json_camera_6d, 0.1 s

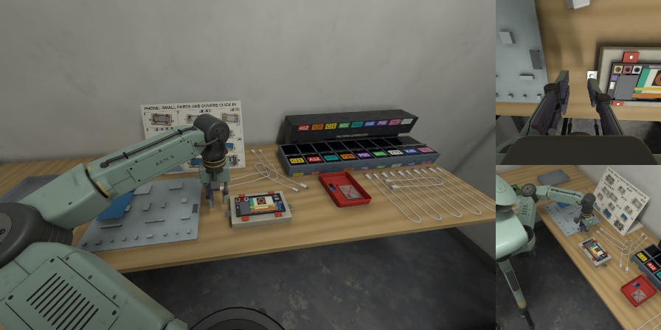R -99 113 575, -4 81 59, 99 -5 13, 30. Base. Camera 518, 0 -79 -62
{"arm": {"position": [-0.099, 0.113, 0.575], "rotation": [-0.138, -0.590, 0.796, 0.990, -0.054, 0.132], "gripper": 0.030}, "base": [0.000, 0.000, 0.000]}

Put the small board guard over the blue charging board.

{"arm": {"position": [-0.146, 0.109, 0.580], "rotation": [-0.138, -0.573, 0.808, 0.990, -0.069, 0.120], "gripper": 0.030}, "base": [0.000, 0.000, 0.000]}
